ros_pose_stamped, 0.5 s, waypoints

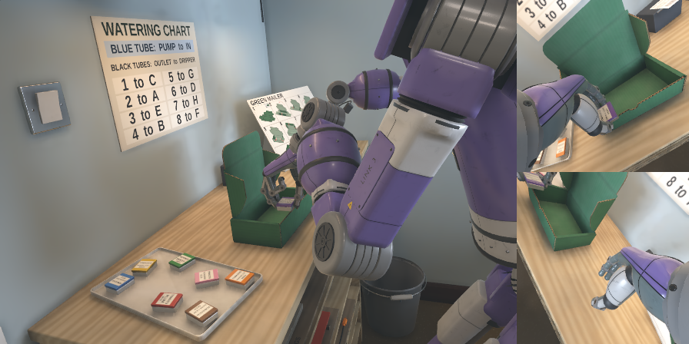R 390 -377 905, -8 -4 -100, 86 50 -9, 46, tips 15 16 125, 24 77 125, 6 77 125, -10 41 66. L 380 -57 912, 0 0 -100, -100 6 0, 30, tips 16 -23 124, 23 -68 125, 7 -68 125, -10 -43 56. Base. Camera 100 700 1241, 39 -87 -30, -92 -38 -11
right_pose: {position: {x: 0.3902, y: -0.3775, z: 0.9050}, orientation: {x: -0.498, y: -0.866, z: 0.037, w: 0.024}}
right_gripper: {position: 0.0463}
right_thumb: {thumb_x: 0.0153, thumb_y: 0.0156, thumb_z: 0.1247}
right_index: {index_x: 0.0240, index_y: 0.0770, index_z: 0.1252}
right_middle: {middle_x: 0.0064, middle_y: 0.0768, middle_z: 0.1250}
right_ring: {ring_x: -0.0101, ring_y: 0.0406, ring_z: 0.0661}
left_pose: {position: {x: 0.3798, y: -0.0567, z: 0.9120}, orientation: {x: 0.687, y: -0.726, z: -0.001, w: 0.001}}
left_gripper: {position: 0.0304}
left_thumb: {thumb_x: 0.0161, thumb_y: -0.0226, thumb_z: 0.1243}
left_index: {index_x: 0.0235, index_y: -0.0682, index_z: 0.1251}
left_middle: {middle_x: 0.0066, middle_y: -0.0676, middle_z: 0.1253}
left_ring: {ring_x: -0.0102, ring_y: -0.0429, ring_z: 0.0556}
base: {forward: 0.0000, left: 0.0000, turn_left: 0.000}

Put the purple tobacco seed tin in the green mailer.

right_pose: {position: {x: 0.3903, y: -0.3771, z: 0.9050}, orientation: {x: -0.498, y: -0.866, z: 0.037, w: 0.024}}
right_gripper: {position: 0.0461}
right_thumb: {thumb_x: 0.0152, thumb_y: 0.0159, thumb_z: 0.1247}
right_index: {index_x: 0.0232, index_y: 0.0771, index_z: 0.1252}
right_middle: {middle_x: 0.0067, middle_y: 0.0775, middle_z: 0.1255}
left_pose: {position: {x: 0.4166, y: -0.1693, z: 0.8967}, orientation: {x: 0.686, y: -0.727, z: 0.000, w: 0.002}}
left_gripper: {position: 0.0155}
left_thumb: {thumb_x: 0.0172, thumb_y: -0.0366, thumb_z: 0.1213}
left_index: {index_x: 0.0227, index_y: -0.0617, index_z: 0.1235}
left_middle: {middle_x: 0.0061, middle_y: -0.0601, middle_z: 0.1225}
left_ring: {ring_x: -0.0102, ring_y: -0.0429, ring_z: 0.0555}
base: {forward: -0.0001, left: -0.0002, turn_left: 0.000}
